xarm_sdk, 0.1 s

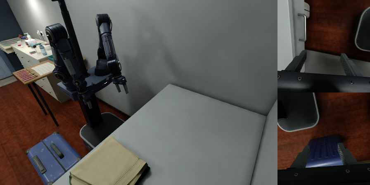R 264 -194 881, 2 0 -100, 99 -11 2, 66. L 434 31 945, 26 0 -97, -97 0 -26, 80. Base. Camera 1178 -582 1600, -56 59 -58, 76 64 -8
right.set_servo_cartesian([264.3, -193.9, 881.2, 179.1, -0.3, 83.7])
right.set_gripper_position(508)
left.set_servo_cartesian([433.6, 31.4, 945.1, -165.2, 0.0, -89.9])
left.set_gripper_position(618)
base.move(0.0, 0.0, 0.0)

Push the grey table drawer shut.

finish()
